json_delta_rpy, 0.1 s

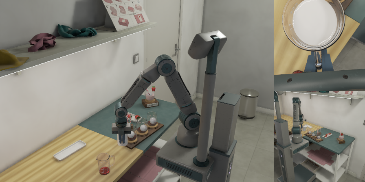R 382 257 108, 4 -5 -100, -84 -55 -1, 8. Base. Camera -399 1248 1015, 51 -76 -42, -84 -55 -2

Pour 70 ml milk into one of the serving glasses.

{"arm": {"position": {"x": -7.3, "y": -7.8, "z": 2.1}, "rotation": {"roll": 0.4, "pitch": 0.1, "yaw": -0.9}, "grip": 0.00}}
